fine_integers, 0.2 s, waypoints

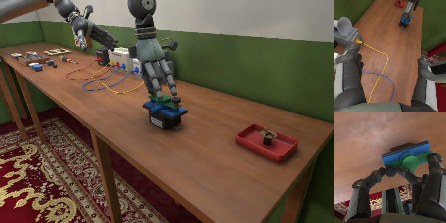R 514 -44 100, 0 -9 -100, -6 -99 9, 19, tips 0 -19 144, 23 86 141, 0 18 146, -23 86 141. L 486 319 190, 24 -77 -59, -93 -37 10, 126, tips 0 76 145, 23 -74 147, 0 -74 147, -23 -74 147. Base. Camera 199 -604 335, 49 75 -44, 83 -56 -5
51415,-4416,10028,30480,-959,64,1892,0,-1880,14427,2303,8566,14096,0,1782,14613,-2303,8586,14126,48558,31861,19007,20043,-12931,9269,12610,0,7575,14485,2303,-7409,14653,0,-7408,14653,-2303,-7409,14653,0,0,0

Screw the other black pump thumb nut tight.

51322,-4274,10088,29573,-7622,-236,421,0,-823,14032,2303,7863,14446,0,-119,13912,-2303,8072,14376,48515,31881,19002,20047,-12943,9273,12610,0,7576,14485,2303,-7410,14652,0,-7410,14652,-2303,-7410,14652,14,12,2
